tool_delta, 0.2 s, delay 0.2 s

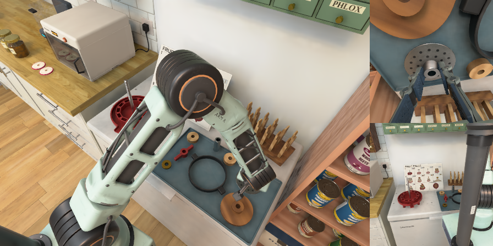R 260 779 371, 22 90 38, -86 0 51, 31. Base. Camera 815, 1 77 64, 100 -1 0

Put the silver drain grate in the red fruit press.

R497500495500500500469 B500500500
